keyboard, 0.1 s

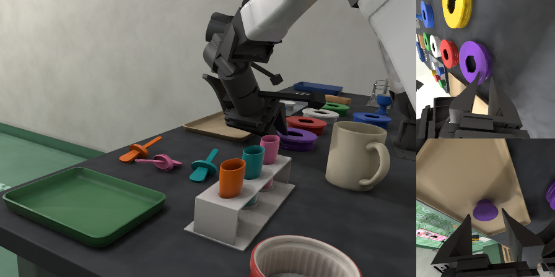R 84 194 867, -24 95 -19, 63 0 -77, 65. L 165 199 701, 43 73 53, -42 69 -59, 24. Camera 227, 2 29 96, 100 -7 0

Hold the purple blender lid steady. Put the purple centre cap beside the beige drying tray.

L> s1 z5
